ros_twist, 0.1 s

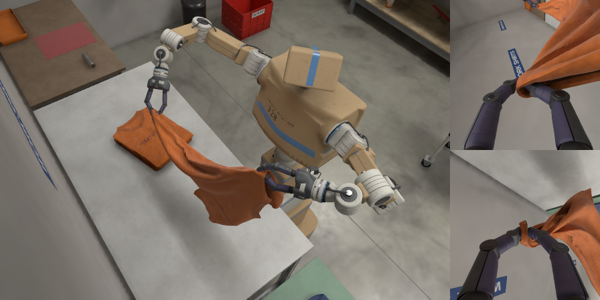R 510 -342 430, 58 52 -63, -69 73 -3, 0, tips 0 -7 147, 0 9 148. L 473 259 712, 43 -88 -20, 13 28 -95, 0, tips 0 4 145, 0 -7 148. Base. Camera 888 606 1558, -36 -45 -82, -80 60 3

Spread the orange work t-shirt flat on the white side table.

right_twist: {linear: {x: -0.012, y: 0.075, z: -0.172}, angular: {x: -0.14, y: 0.24, z: -0.15}}
right_gripper: {position: 0.000}
right_thumb: {thumb_x: 0.000, thumb_y: 0.000, thumb_z: 0.000}
right_index: {index_x: 0.000, index_y: 0.000, index_z: 0.000}
left_twist: {linear: {x: -0.007, y: -0.057, z: 0.121}, angular: {x: -0.30, y: 0.48, z: 0.06}}
left_gripper: {position: 0.000}
left_thumb: {thumb_x: 0.000, thumb_y: 0.000, thumb_z: 0.000}
left_index: {index_x: 0.000, index_y: 0.000, index_z: 0.000}
cmd_vel: {linear: {x: 0.000, y: 0.000}, angular: {z: 0.00}}
